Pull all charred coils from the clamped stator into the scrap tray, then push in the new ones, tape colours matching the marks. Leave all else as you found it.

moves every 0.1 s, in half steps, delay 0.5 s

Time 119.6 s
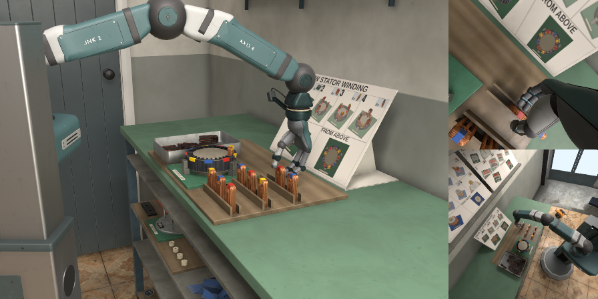C517 R533598523445580476573560532029t515525624i524569625m506568625e464503504

Rt500501500i500501500m500498499
Rt500506499i500499500m500497499
Rt501510497i499498499m500495498
Rt500510497i499496499m500494498
Ri499495499m499493498
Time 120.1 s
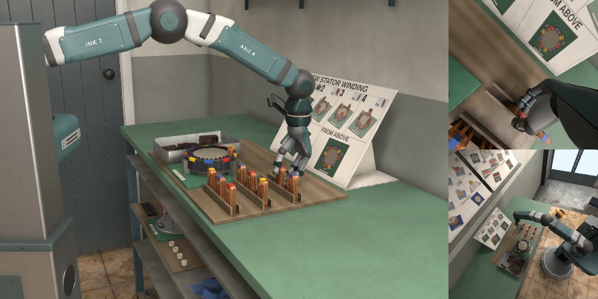C517 R534601523445580476573560532018t516530624i524563625m506562626e464504504

R501492502t500506499m499492498
R505484502m499492497
R511484504
R516490506
R517492508t500506499i500496499m500494498
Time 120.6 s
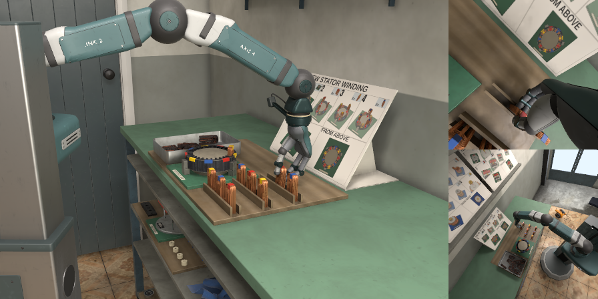C517 R534601523445580476573560532013t516534623i523561625m507562625e464504504

R511486506
R506470504t500506498i500496499
R503452501t500507498m500495499
R500430500i499496499
R499418503
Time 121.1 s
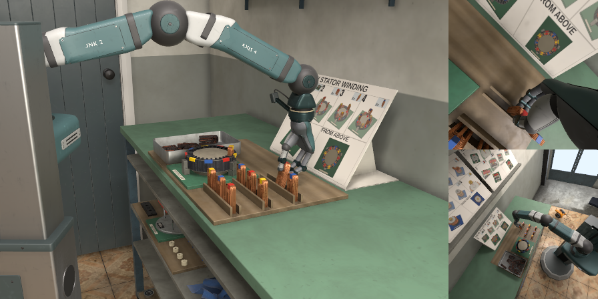C517 R536598524445580476573560532009t516535623i523559625m506558624e465506504

R492428510500496500500
R481446522500492500500
R467470539500484500500
R455488556500478500500
R441498573498472501500
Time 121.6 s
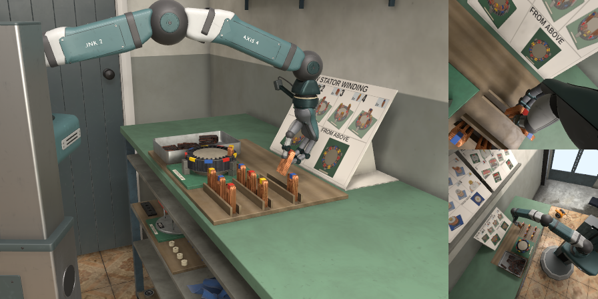C517 R538588525445580476573560532007t515535624i524558625m506557625e464504504

R433498584498468501500
R428498588500466500500
R429500585500464500500
R429500585500464500500
R430500587500466500500
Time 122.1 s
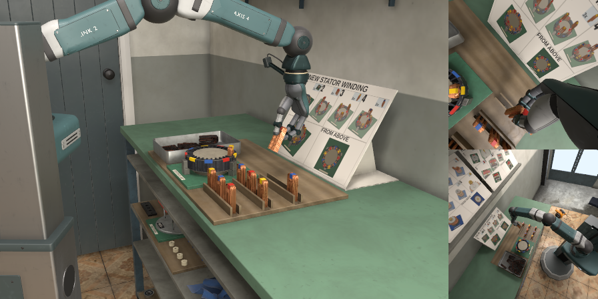C517 R531576532448580470570560540007t515535624i523558625m507557625e458492508

R427500586498466501500
R430498583498466501500
R440500571500472500500
R454504554500480500500
R471514533500486500500
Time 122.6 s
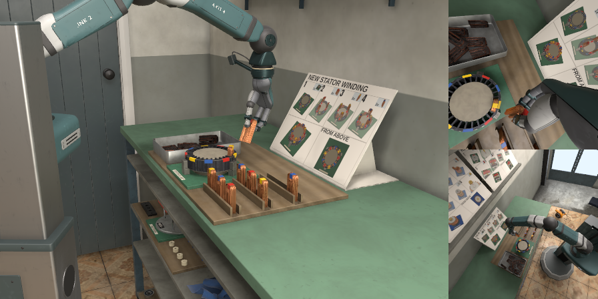C517 R512576554461580455553560560007t515535624i523558625m507557625e448483519

R486524517500492500500
R494518507
hold
R500500500
hold
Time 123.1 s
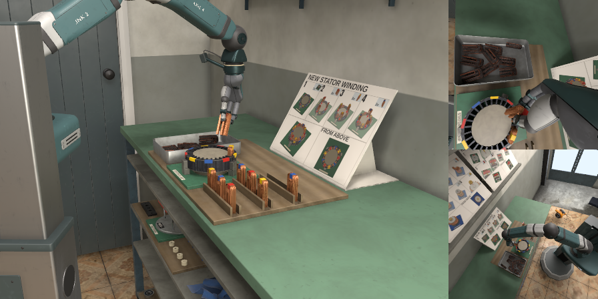C517 R496576574475580446534560572007t515535624i523558625m507557625e439481529

hold
R501514502500498500500
R501526502500494500500
R502528504500494500500
R501526502500494500500
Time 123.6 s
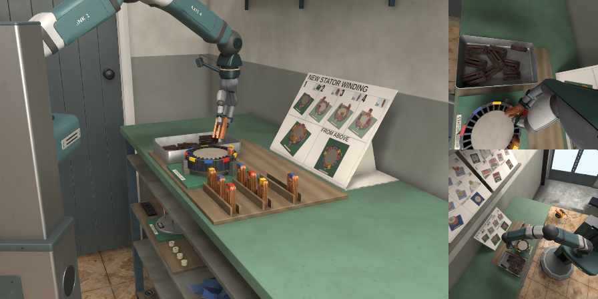C517 R494579576477580445532560574007t515535624i523558625m507557625e439482531

R500522500
R500518500
R499516498
R499514498t499507498m499495497
R499508498
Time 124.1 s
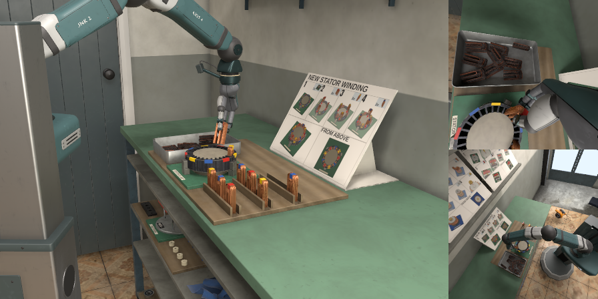C517 R494585577478580444529560574007t515535624i523558625m507557625e440484532

R498506496
R497506495t500509498
R496504491
R495504489
R493506490t501507498i500499500m500497500
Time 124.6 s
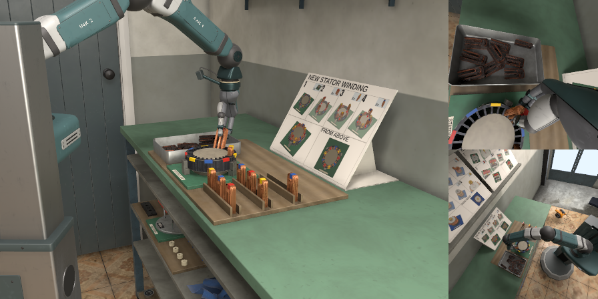C517 R494589577479580444528560575007t515535624i523557625m506556625e441487533

R492506488t500502499m500499500
R491504486t500499500i500501500m500500499
R494504487t500497500i500503500m500502499
R495502489t500496500i500504500m500503499
R497502493t500494500i500507500m500507500
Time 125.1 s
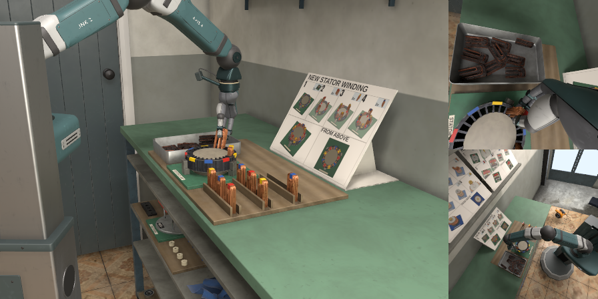C517 R494589575479580444528560575007t514534624i523556625m506556624e441486532

R500502500t500495500i500508500m500508500
Rt500498500i501505500m500505501
hold
Ri500499500
Ri500499500
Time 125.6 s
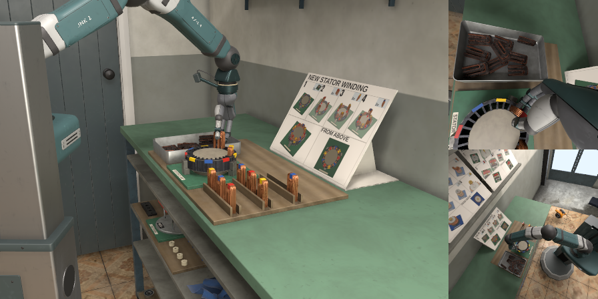C517 R492590573479580444528560575017t515529624i523561625m506561624e441484531

R501500502
R505498511
R509498520
R508506516
R503514507
R500514500
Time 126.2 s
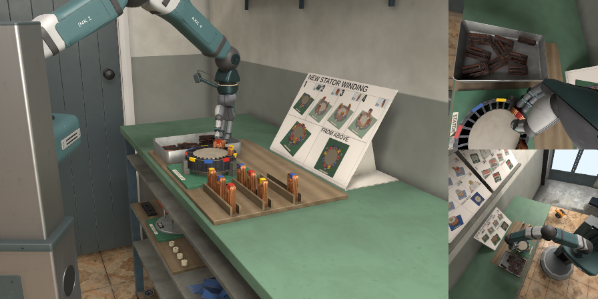C517 R492590573479580444528560575026t515526624i524567625m506567625e441484531

R499512498
R500510500t501501500
Rt501502500
Rt501504500
hold
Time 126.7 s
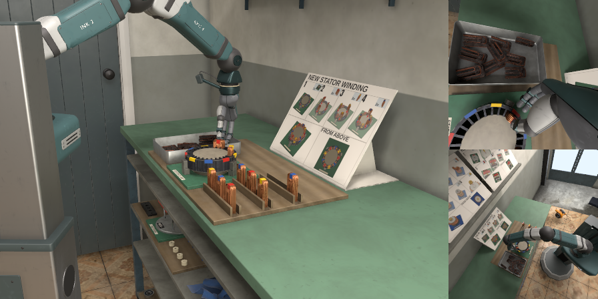C517 R494592576479580444528560575026t515526625i524567625m506567625e442488533

R498502496t501505499
R498482496t501506499
R500458496500502500500t501503499i500503500m500502500
R509444485500506500500t501499500
R519448469500510500500t500497500
R534468449500516500500t500497500
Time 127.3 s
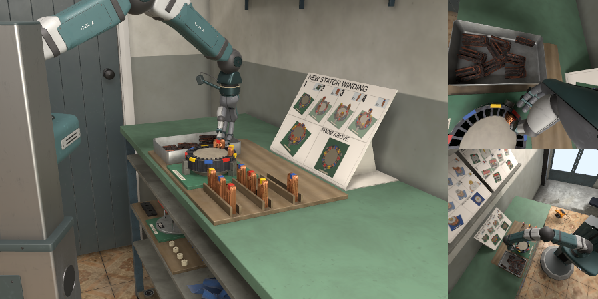C517 R494592577479580444528560575028t515524625i524567625m506567625e442489534

R545488435500522500500
R554496420500526500500
R559498409500530500500
R564500405500532500500
R563502403500532500500
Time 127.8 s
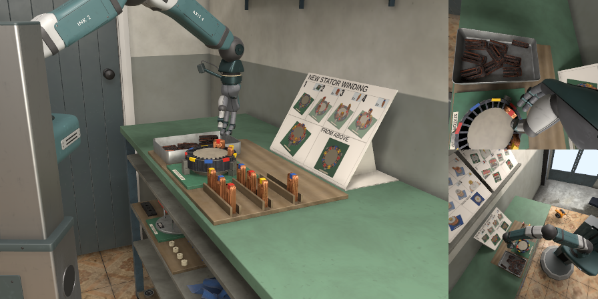C517 R496582573477580445531560574028t516527624i524569625m506569625e441483530

R561500404500530500500
R561500404500532500500
R563500403500532500500
R564500405500530500500
R560500406500530500500
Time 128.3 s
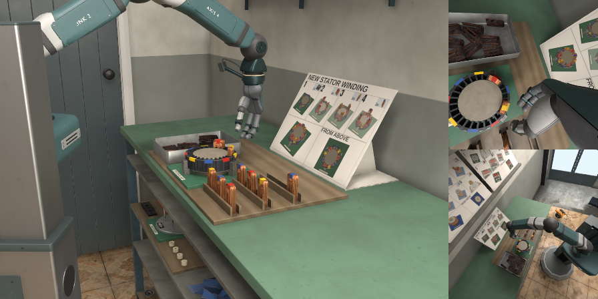C517 R511581552463580453549560563030t515525624i524570625m506569625e448483519

R556502412500528500500
R546510428500524500500
R534520445500518500500
R520532467499510498500
R510536484499504498500
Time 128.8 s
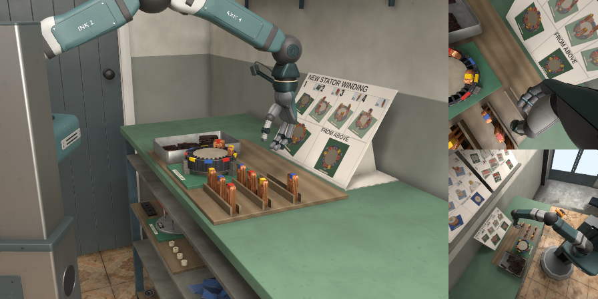C517 R528581526451580465565560546030t515525624i524570625m506569625e457489506

R503524497
R500510500500500500500
hold
R500500500
hold
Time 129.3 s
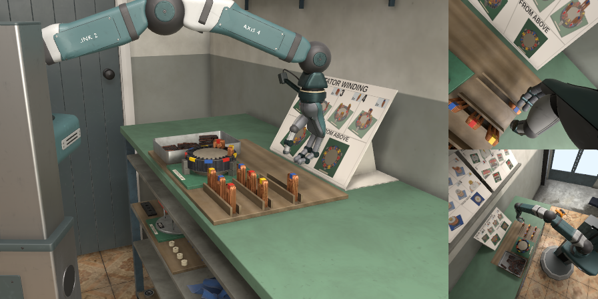C517 R539585509445580476573560532030t515525624i524570625m506569625e464500497

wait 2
R498524501
R497548499
R497554499
R500546500t500504500i500496500m500495500
R498534501
